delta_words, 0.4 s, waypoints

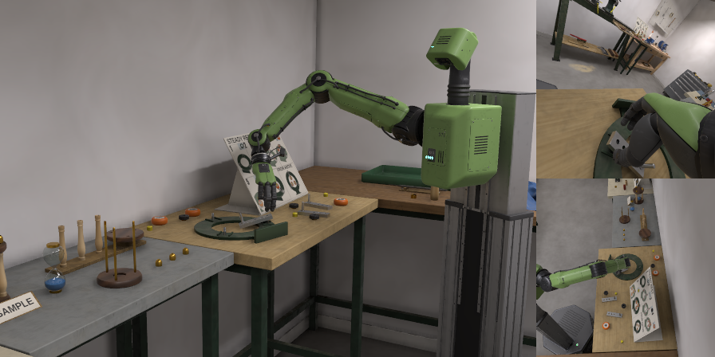R 2 465 2011, -2 100 0, 18 1 -98, 43, tips 15 18 124, 24 75 125, 6 76 125, -10 41 66. Base. Camera 537, 0 18 98, 100 -1 0

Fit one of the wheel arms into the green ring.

R right 1 up 101 away 1 tipaway 0 open 1t500499500i500500500m499500500r500500500 B500500500
